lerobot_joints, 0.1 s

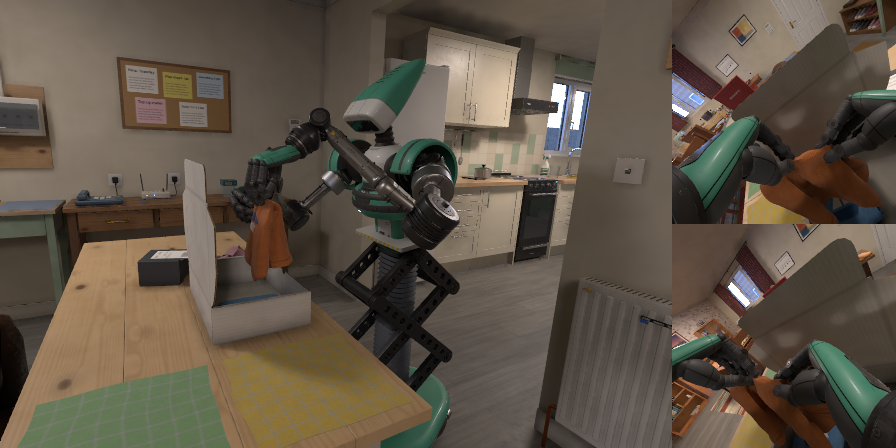R joints 51 16 -45 105 38 -43 89, 538 152 1053, -1 97 -25, 100 1 -1, 2, tips 15 36 126, 22 52 126, 5 54 127, -13 49 122, -27 49 110. L joints 67 51 -32 119 47 -94 42, 544 215 1081, 21 0 -98, -98 0 -21, 0, tips 15 -37 125, 22 -49 125, 8 -50 126, -12 -47 122, -27 -49 109. Torso joints 219. Base. Camera 780 1028 1205, -46 -86 -21, -88 47 3
{"right_j1.pos": 51.5, "right_j2.pos": 15.6, "right_j3.pos": -45.5, "right_j4.pos": 105.5, "right_j5.pos": 37.6, "right_j6.pos": -42.9, "right_j7.pos": 89.1, "right_grip.pos": 2, "right_thumb_x.pos": 15.0, "right_thumb_y.pos": 36.0, "right_thumb_z.pos": 126.0, "right_index_x.pos": 22.2, "right_index_y.pos": 52.0, "right_index_z.pos": 126.2, "right_middle_x.pos": 5.1, "right_middle_y.pos": 53.8, "right_middle_z.pos": 127.0, "right_ring_x.pos": -12.6, "right_ring_y.pos": 48.5, "right_ring_z.pos": 122.3, "right_little_x.pos": -27.1, "right_little_y.pos": 49.3, "right_little_z.pos": 109.6, "left_j1.pos": 67.3, "left_j2.pos": 50.5, "left_j3.pos": -32.3, "left_j4.pos": 119.4, "left_j5.pos": 47.2, "left_j6.pos": -94.3, "left_j7.pos": 42.4, "left_grip.pos": 0, "left_thumb_x.pos": 14.8, "left_thumb_y.pos": -37.2, "left_thumb_z.pos": 124.5, "left_index_x.pos": 21.9, "left_index_y.pos": -49.3, "left_index_z.pos": 125.4, "left_middle_x.pos": 8.4, "left_middle_y.pos": -50.4, "left_middle_z.pos": 126.5, "left_ring_x.pos": -12.2, "left_ring_y.pos": -47.3, "left_ring_z.pos": 122.2, "left_little_x.pos": -27.2, "left_little_y.pos": -49.2, "left_little_z.pos": 108.7, "t1.pos": 219.2, "forward.pos": 0.0, "left.pos": 0.0, "turn_left.pos": 0.0}

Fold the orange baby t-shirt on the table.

{"right_j1.pos": 55.7, "right_j2.pos": 15.8, "right_j3.pos": -46.1, "right_j4.pos": 105.5, "right_j5.pos": 38.5, "right_j6.pos": -49.0, "right_j7.pos": 88.5, "right_grip.pos": 0, "right_thumb_x.pos": 20.6, "right_thumb_y.pos": 80.0, "right_thumb_z.pos": 103.1, "right_index_x.pos": 18.2, "right_index_y.pos": 28.7, "right_index_z.pos": 115.3, "right_middle_x.pos": 5.0, "right_middle_y.pos": 40.2, "right_middle_z.pos": 119.8, "right_ring_x.pos": -12.3, "right_ring_y.pos": 47.0, "right_ring_z.pos": 121.6, "right_little_x.pos": -27.0, "right_little_y.pos": 49.3, "right_little_z.pos": 109.6, "left_j1.pos": 67.3, "left_j2.pos": 50.5, "left_j3.pos": -32.3, "left_j4.pos": 119.4, "left_j5.pos": 47.2, "left_j6.pos": -94.3, "left_j7.pos": 42.4, "left_grip.pos": 0, "left_thumb_x.pos": 20.6, "left_thumb_y.pos": -75.6, "left_thumb_z.pos": 103.8, "left_index_x.pos": 18.5, "left_index_y.pos": -28.2, "left_index_z.pos": 115.3, "left_middle_x.pos": 4.7, "left_middle_y.pos": -38.5, "left_middle_z.pos": 119.9, "left_ring_x.pos": -12.2, "left_ring_y.pos": -47.7, "left_ring_z.pos": 122.0, "left_little_x.pos": -27.1, "left_little_y.pos": -49.6, "left_little_z.pos": 109.2, "t1.pos": 219.3, "forward.pos": 0.1, "left.pos": -0.2, "turn_left.pos": 0.0}
